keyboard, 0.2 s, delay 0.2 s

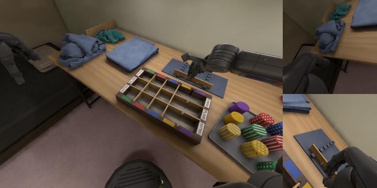R 272 371 413, 3 100 9, 22 -9 97, 8, tips 15 35 124, 23 58 125, 6 58 125, -10 40 66, -22 39 60. L -361 231 279, 0 100 0, 19 0 -98, 96, tips 15 12 123, 21 -106 124, 4 -106 125, -13 -107 122, -28 -104 102. Base. Head -11 43. Camera 468, 3 79 61, 100 -3 0

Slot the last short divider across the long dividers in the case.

R> d17 f7 w17 e8
